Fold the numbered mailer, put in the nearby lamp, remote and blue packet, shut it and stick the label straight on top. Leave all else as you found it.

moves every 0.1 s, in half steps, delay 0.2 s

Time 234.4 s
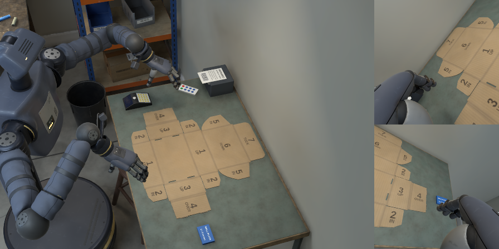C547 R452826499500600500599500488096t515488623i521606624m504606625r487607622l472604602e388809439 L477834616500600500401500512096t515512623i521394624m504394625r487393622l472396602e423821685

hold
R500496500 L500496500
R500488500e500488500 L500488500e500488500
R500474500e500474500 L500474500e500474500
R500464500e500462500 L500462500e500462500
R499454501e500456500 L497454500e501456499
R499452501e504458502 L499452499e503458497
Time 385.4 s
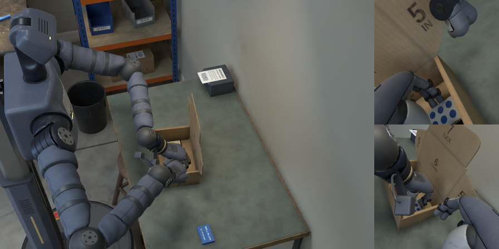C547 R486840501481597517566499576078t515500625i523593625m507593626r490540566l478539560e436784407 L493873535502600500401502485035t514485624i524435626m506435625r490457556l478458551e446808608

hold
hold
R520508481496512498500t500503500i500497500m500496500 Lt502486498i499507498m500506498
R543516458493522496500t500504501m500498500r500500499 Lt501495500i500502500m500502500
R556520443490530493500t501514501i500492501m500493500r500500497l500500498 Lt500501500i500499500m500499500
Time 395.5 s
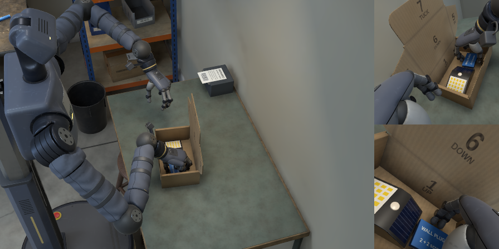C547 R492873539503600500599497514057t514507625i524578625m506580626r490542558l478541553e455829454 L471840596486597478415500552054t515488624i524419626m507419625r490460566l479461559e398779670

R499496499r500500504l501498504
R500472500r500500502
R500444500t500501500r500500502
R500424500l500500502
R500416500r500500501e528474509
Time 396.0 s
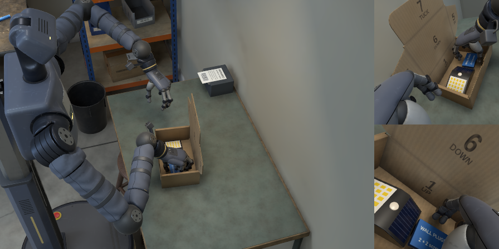C547 R492869539503600500599497515059t515509625i524583625m506584625r490541564l479539558e456828454 L471840596486597478415500552054t515488624i524419626m507419625r490460566l479461559e398779670

R500418500e529474511
R499432501e525480512
R499462501
R500488500
hold
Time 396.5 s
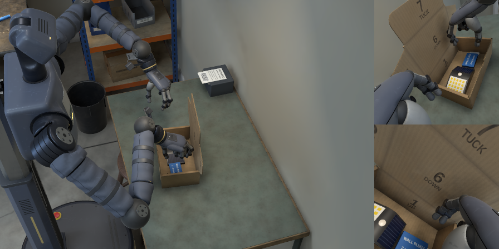C547 R492849539503600501599497514059t515510625i524583625m506584625r490541566l478539559e462823457 L471840596486597478415500552054t515488624i524419626m507419625r490460566l479461559e398779670

hold
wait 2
Re497496500 L500502500e501492499
Re496490498 Le503486500
R500502500e493484496 Le503484497
Re490480495 Le503482497
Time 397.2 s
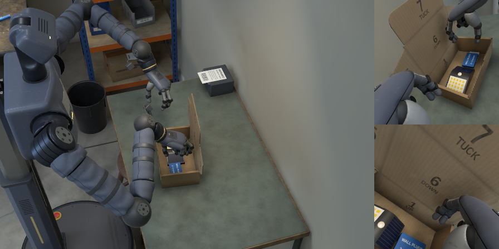C547 R492849539503600500599497514059t515510625i524583625m506584625r490541566l478539559e462822456 L471840596486597478415500552054t515488624i524419626m507419625r490460566l479461559e398778670

Re487476495 Le503478497
Re487474495 Le504476496
Re487472495 Le504476496
Re487472495 Le504478496
R500500500e489474497 Le504478496
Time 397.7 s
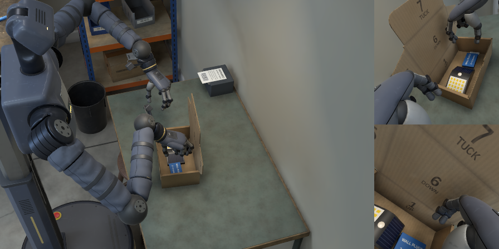C547 R492849539503600500599497514059t515510625i524583625m506584625r490541566l478539559e459815455 L471840596486597478415500553054t515488624i524419626m507419625r490460566l479461559e399772669

R500498500e492478497 Le503480497
Re493484498 L500498500e503484497
Le501490499
R500498500
hold
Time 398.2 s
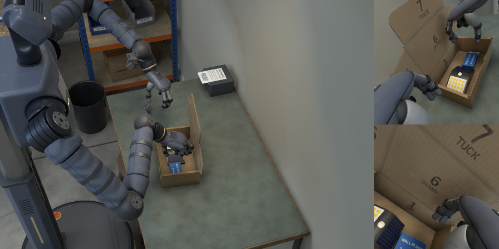C547 R492849539503600500599497515059t515510625i524583625m506584625r490541566l478539559e457810454 L471840596486597478415500552054t515488624i524419626m507419625r490460566l479461559e400767668

hold
R499462499t500508500i500492500m500492500 L503504489503488500500t500495500i499505499m500505500
R496424498t500503500i500498500m500499500 L506508478504476499500
R493398498499500501500t501514498i500493499m500494499r500500499l501500498 L508512468506468497500t500495500i500505500m500505500
R493390498t500504500i500495500m500495500r500500501l501500500e539468521 L510512466507464499500t500496500i500504500m500505500
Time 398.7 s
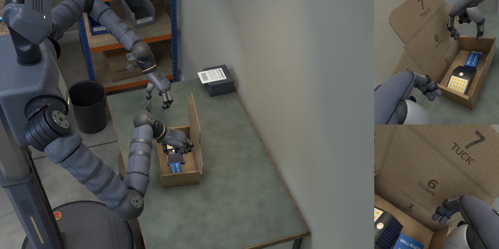C547 R492841539503600501599497514050t515514625i524579625m506580625r490541566l478539559e458808455 L472841593488597479411499545047t515484624i523422625m507422625r490460566l479461559e402768667

R494386500t500503500m500496500r500500501e544462524 L511512465507462499500t500496500i500504500
R500386500500500503500t499501501i500497501m500496501l500500501e543460528 L512512466506460497500t500498500i500501500m500501500
R516390499t500506499i500497500m500497500r500500499e547444524 L513514464506460497500t501489498i500506499m499505499r500500498l500500499
R535398500t501519496i499491498m500491498r500500497l500500498e556414510 L513514464506460497500t500498500i500501500m500501500r500500499l500500501
R565422499499500501500t500499500i500500499m500499500r499500500l500501500e553398492 L513516464507462499500t500492498i500504499m500505499r500499498l500500499
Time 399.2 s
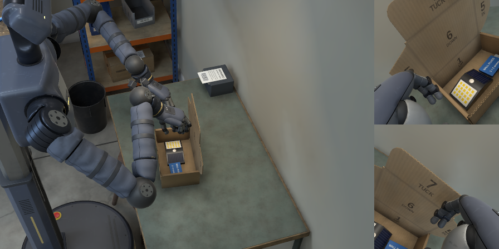C547 R492812538501600500599499514037t515521624i524573626m506574625r490541566l479539559e470797461 L475845584496598482401499512036t515478624i524427625m506428625r490460566l479461559e408780662

R589452499t500494501i500502500r500500501l500500501e535416484 L512522466507464499500t499504501i500498501m500498501r500500501l500500501
R585492500e513460488 L509538478504474499500
R564526501 L503554489503488500500
R534550501t500499500 L497550497
R510556502 L497534500
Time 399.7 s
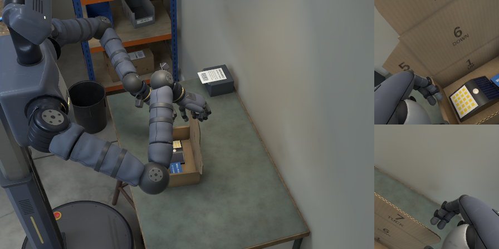C547 R511803538500600499599500514036t515521624i523572625m506573625r490541566l479539560e477782459 L478854577501599486401499486035t515478624i524427626m506428625r490460566l478461560e415792652

R499536499 L497518500
R499514499
L499516501t500501500m500499501
hold
hold
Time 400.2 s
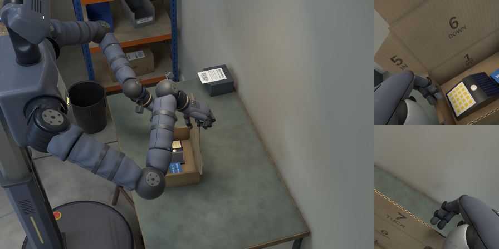C547 R512810538501600500599499514036t515521624i523572625m506573625r490541566l479539560e475785458 L478856577502599486401501486035t515478624i524427626m506428624r490460566l478461560e415794651

L496516501m500498502
R503500500
R504500502 Lm500497502
hold
hold
Lt501501501
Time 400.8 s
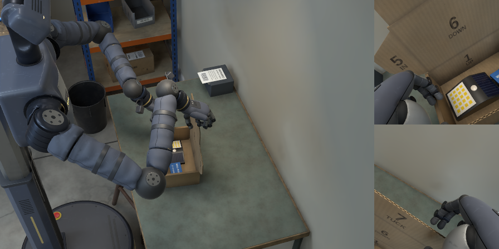C547 R512810538501600500599499514036t515521624i523572625m506573625r490541566l479539560e475785458 L478856577503599486401501486036t515479624i524427626m506428625r490460566l478461560e415794651

Lm501496503
Rt500505500i500496500m500495500
hold
Rm500495500
Rt500504500i500496500m500495500 Lm500495502
Rm500495500 Lt500501500
Rt500503500i500496500m500495500 Lm500494502
Rt500504500i500496500m500495500
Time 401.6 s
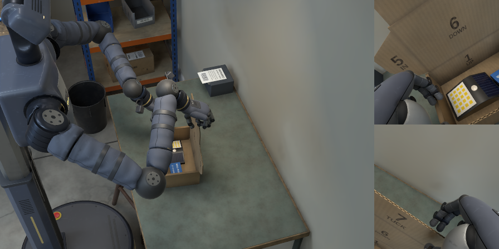C547 R512810538501600500599499514024t515527624i523567625m506566625r490541566l479539560e475785458 L478856577503599487401501485035t515479625i524427626m507429625r490460566l478461560e415794651

Ri500496500m500495500
Rt500504500i500496500m500495500
Rt499504500i500496500m500495500 Lt501502500m500494503
Rt499504500i500496500m500495500
Rt500504500i500496500m500495500 Lm500493503
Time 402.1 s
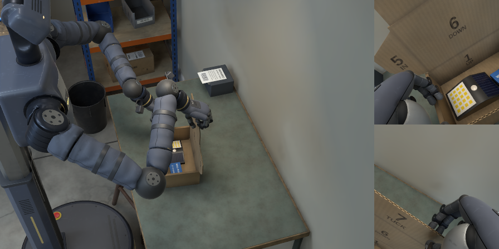C547 R512810538501600500599499514012t516532624i523561625m506558625r490541566l479539560e475785458 L478856577503599487401501485035t515478624i524427626m506428625r490460566l478461560e415794651

Rt500504500i500496500m500495500
R503502500t500504500i500496500 L496516501500500503500
Rt500501500i500496500m500499499
Rt500499500i500495500m500500499 Lm500492503
Rt501507498i500498499m500495498l500500499
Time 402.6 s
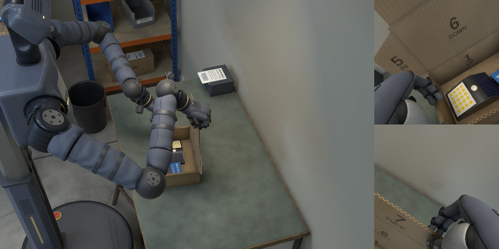C547 R512810538501600500599499514002t515537625i523554625m506552626r490541566l479539560e475785458 L478856577503599487401501485036t515479624i524427626m506428625r490460566l478461560e415794651

Rt502518494i498495497m499490496r500500497l500500498
Rt503527488i497491495m498487493l501500497 Lm500492503
Rt503528487i497489495m498486492r500500497 Lt501503501
R497502500502500496500m499485492r500500497l501501497 Lm500491503
R486504497502500485500t503526488
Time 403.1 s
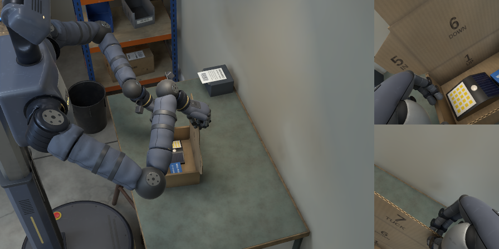C547 R512810538501600500599499515000t515539624i522552624m505552626r490540563l479539557e475785458 L478856577503599487401501485035t515478624i524427626m506428625r490460566l478461560e414794651

R476506495504500475500r500500497l500500498
R470508495505502468500r500500497l500500498
R469510493505502465500
R469514493505500465500m500485491r499501497l500501498
R473518495504500466500e484518485 Lt500504500m500491503
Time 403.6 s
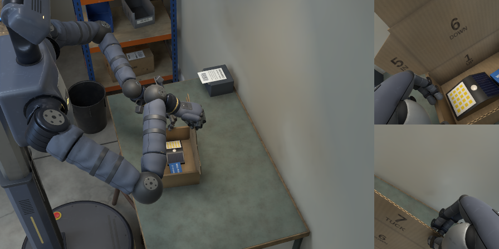C547 R507811538521598503597479514000t514540624i522552624m505552626r491540559l479539554e472789454 L478856577503599487401501485035t515478624i524427626m506428625r490460566l478461560e415794651

R476520495504500466500 Lt500505500
R479524495504500466500t503525489m499484491r500501499l500501499
R480530496505500465500
R480536496505502468500
R482544498505500468500t504525488m498484491r500501499l500501499 Lt500502500
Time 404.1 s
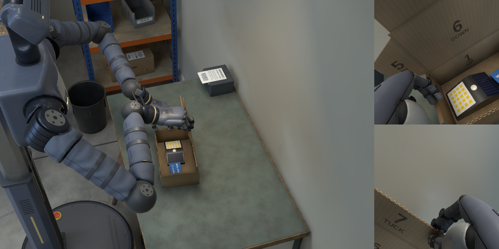C547 R500812537552585507584447512000t515541623i522553625m507552626r490542557l478541552e467795450 L478856577503599487401502485038t515480624i524427626m506427625r490460566l478461560e414794651

R487548498504500469500e477528496 Lt500498500
R493554498502500473500e482524501 Lt500497500m500494503
R500550500499500482500
R506538500
Lt500499500m500494503
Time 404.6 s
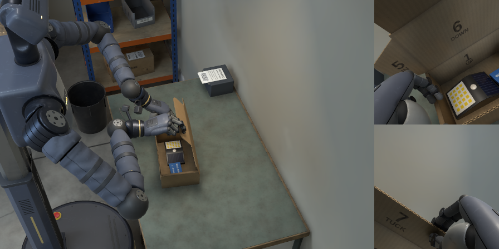C547 R495817536575565511564424509000t514543623i522555625m505555627r490543556l478542551e462802450 L477856577504599487401502485038t515480624i524427626m506426625r490460566l478461560e414794651

Lt500498500
Ri499488495m500484492 Lt500497500
R503520500t502513495i500494498m501491497 Lm500494504
R500534503500500508500t499500500i499500500m498499500
R496548507498500510500t498499500i499502500m496501500
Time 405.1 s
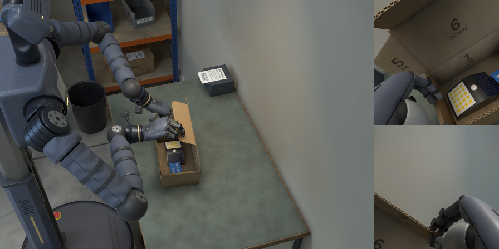C547 R495819536577563511562422509000t516541623i523554625m509554626r490543556l478542551e461802449 L478856577504599487401502485038t515481625i524427626m506427625r490460566l478461560e414794651

R496552504t499499499i499503500m498502499 Lt500496499m501494503
R497554503t500500499i500503500m499501499 Lt500498500
R501554501t501497498i500507499m499504498r500499502l500499501e493510504 Lt500501500
R507552502t501488498i500513499m500512497r500497503l501497503
R515548502t502486499i500516499m501510496r500498506l500499504 Lm500493502
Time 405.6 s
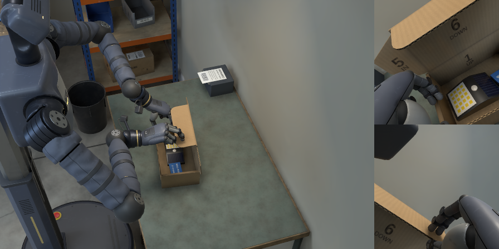C547 R493829536575565511564424509015t513532625i522559626m504564628r490543556l478542551e458806450 L478856577504599487401502485035t515477624i524427626m507428626r490460566l478461560e414794651

R503528492503500509500t501490500i501509500m501508497r500499504l500500505
R480492472508498517500t500497501i501502500m502503498r500500503l501499504 L499518501
R466468452513498523500t500501501m502500500r500500502l501499504
R467464438517498527500i500497501m501497502r500500502l501499503e484456422 Lm500492503
R484472436520496530500m500496502r500500502e482440413 L498502507
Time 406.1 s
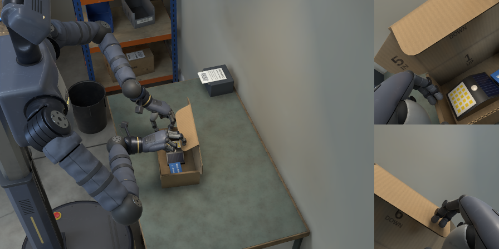C547 R491833533570570514570429507041t515520624i524575625m506577623r490540562l478540557e456804444 L478856577503599487401501485036t515479624i524427626m507428625r490460566l478461560e414794651

R506484439522496532500i500498500m500496501r500500502e478428411 L498476518498500504500t500501500
R520496443522496532500m500498500r500500502e473422416 L503452535493498501500m499494502
R526498446523496531500e467418421 L508436555482494498500m500503499
R527498450522496529500e466418431 L510442567473492498500m500506498
R531498454520496530500 L514450571470492498500m500506498
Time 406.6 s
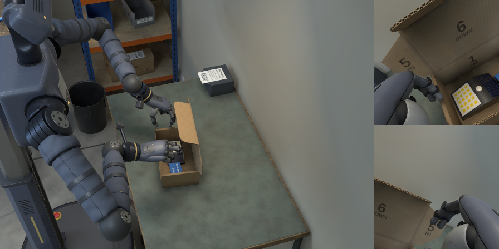C547 R489828517547582531587451498037t515521624i524572625m507573625r490540565l479539559e449786421 L478850582503599483401500484040t515479624i524427626m506421628r490460566l478461560e410788657

R541502462522496532500 L522460567468492497500
R552504471522496532500 L530464562468490497500m500501499
R559506478522496532500 L539466551468490497500e472468520
R560506482523496531500 L547470538468490497500e491476511
R563506485522496529500 L559474525469488496500e508490500
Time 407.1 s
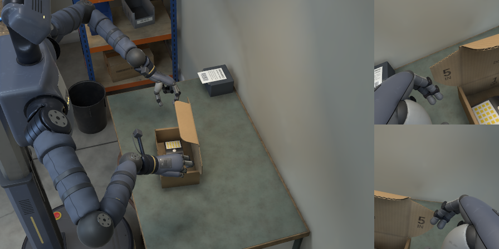C547 R499829507522584549597478494037t515521624i524572625m507573625r490540566l479539560e442770411 L484837599507590457403496476037t515479624i524427626m506427625r490460566l478461560e397777667

R563506488520494530500 L570478511469488496500
R554514499519496526500 L564496492475492496500
R538528517515498519500 L543520476485496498500
R520542530508500512500 L522536465
R504544537 L511538465497498500500
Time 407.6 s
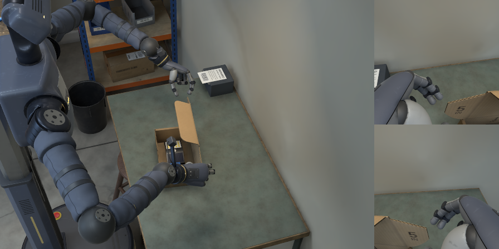C547 R513831506499576565600505496037t515521624i524572625m507573625r490540566l479539560e447768414 L500832601514575436405492469037t515479624i524427626m506427625r490460566l478461560e403778664

R496534531501500501500 L504530475
R498516515 L499514487
L499504496
R499500499
hold
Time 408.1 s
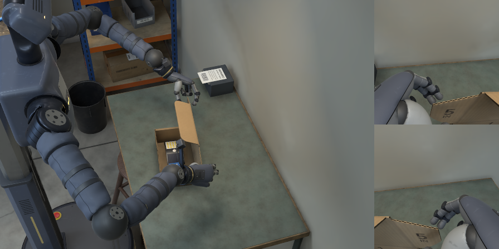C547 R515839513496574567600509497037t515521624i524572625m507573625r490540566l479539560e451774418 L503839594515574434405491469037t515479624i524427626m506427625r490460566l478461560e406784661

hold
hold
R499500499
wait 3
Rt500505500i500495500m500495500 Lt500495500i500506500m500505500
hold
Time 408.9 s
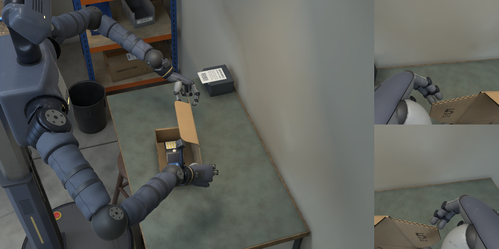C547 R515839512496574567600509497037t515521624i524572625m507573625r490540566l479539560e451774418 L503839594515574434405491469037t515479624i524427626m506427625r490460566l478461560e406784661

Rt500505500i500495500m500495500 Li500506500m500505500
Rt500505500i500495500m500495500 Lt500496500i500506500m500505500
Rt500504500i500495500m500495500 Lt500496500i500506500m500505500
Rt500505500i500495500m500495500 Lt500496500i500506500m500505500
Rt500504500i500495500m500495500 Lt500496500i500506500m500505500
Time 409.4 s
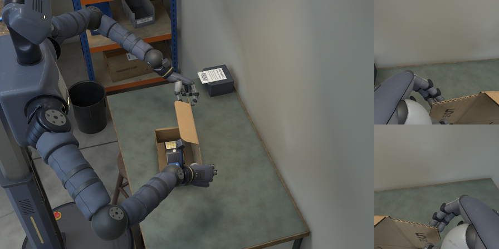C547 R515839512496574567600509497021t515528625i524564625m507565625r490540566l479539560e451773418 L503839594515574434405491469021t515473624i524437626m506435625r490460566l478461560e406784661

Rt500504500i500495500m500495500 Lt500496500i500506500m500505500
Rt500505500i500495500m500495500 Lt500496500i500507500m500505500
Rt499505500i500495500m500495500 Lt500495500i500507499m500505500
Rt499505500i500495500m500495500 Lt500495500m500505500
Rt500505500i500494500m500495500 Lt500495500m500505500
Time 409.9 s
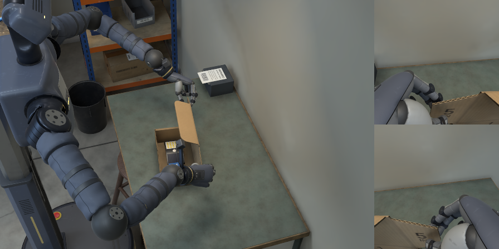C547 R515839512496574567600509497007t515535625i524557626m507557625r490540566l479539560e451773418 L503839594515574434405491469007t515467624i524447626m506443626r490460566l478461560e406784661

Rt500505500m500495500 Lt500495500m500505500
Rt500503499i499498499m499498499 Lt500499499m500501499
R499500501t501508497i499497498m499496497r500500499l500500499 Lt501494498i499503499m500503498r500500499l501500499
Rt502514495i499496498m499494496r500500497l500500497 L500500500t501488495i498505498m499506496r500500497l501500497
Rt502515494i499495497m499493496l501500497 Lt501486495i498506497m499507496
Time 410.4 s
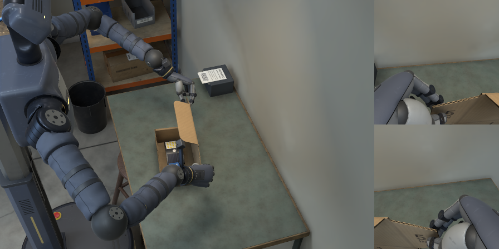C547 R514839512496574567600509497000t515538625i523552625m506554626r490540566l479539559e451774418 L503839594515574434405491469001t515463624i524449625m507446626r490460566l479461560e406784661

Rt502514495i498494498m499492497r500500497 Lr500500497l501500497
R492500500501506499500m500492496r500500497l501501498 L493500498499494499500i499506498r500500497l501500497
R482502501504516499500l500500498 L482500495497484497500
R469502502507526499500r500500497l500500498 L471502489493474496500r500500497l500500498
R462502503510532499500r500500497l500500498 L464502485490468495500r500499497l500500498
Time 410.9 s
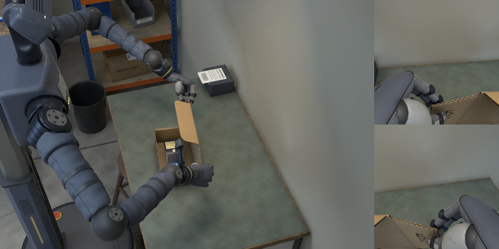C547 R513839513500573568599508491000t515539624i523551625m507554625r490540561l479540555e449775417 L501839594519573434407492464000t515462624i524450625m506447625r490460561l479461555e404786661

R461502509511536498500e480534499 L464502479492464494500e458554484
R465502516512536495500r500501498l500501498 L468502475490464493500t503488496r500499498l500499498
R468502522512536495500 L474502469490464493500
R467502526512534495500 L477502464492464491500
R468502530509534495500r499501499l500501499 L480502461495464491500i498508497m500505498r500499499l500499499
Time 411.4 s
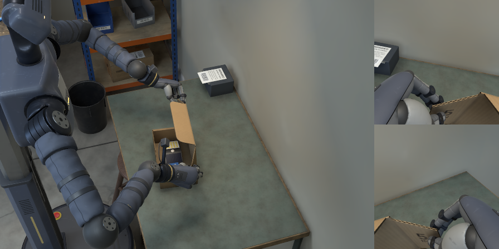C547 R505839514525567570592507461000t514539624i523552625m507553624r491540558l479540552e444785417 L494840591543567440423493437000t515461624i524449625m506447624r490459558l479460552e393800656

R471504533506536495500 L482504460495464491500
R473508536503536494500t501514495i499492496m499495498r499501499l500501499 L483506456497464494500t501487496m500503500l500499499
R470510539502536496500e506580574 L483510453500464494500t500487495m500502500r499499499l500499499e511564424
R469514540500534494500i499492497m499497499r500502499e497582579 L483514450502466493500e511558421
R469520537502532490500e476584580 L480520453503470492500
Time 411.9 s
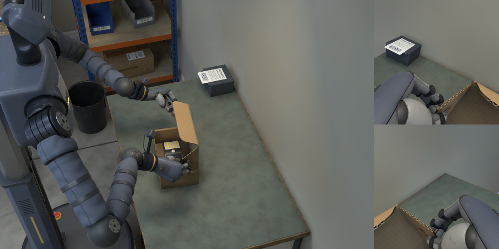C547 R499840520551562560574504433000t516538625i524554626m507552624r490542556l478542551e444803430 L489840583566562457449496414000t517463624i525447626m506449624r490458556l478459551e391817640

R465532524503522483500t498515494e453572558 L474532461502478485500
R463546510504510475500e437554526 L467546473504490475500t497486496m500502499r500499500
R465552503504500469500t496515495e433538508 L468554483505500470500
R473550503504496472500e438530503 L476554486505506470500
R484538504504494480500e455520504 L488542490504506480500
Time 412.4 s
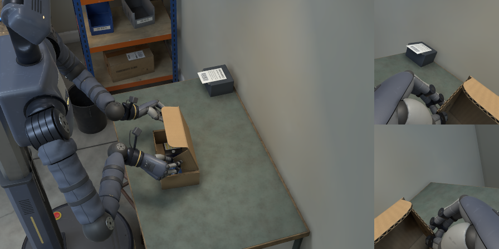C547 R491847523572547550560493420001t517538625i525556626m506552624r490543556l478542551e432819441 L482847578584548473466507406001t516463625i526445627m507448625r490457556l478458551e384826628

R494522505 L497526491t500486495i495513495
L503514492500504500500
R503506509499496501500
hold
L504506493
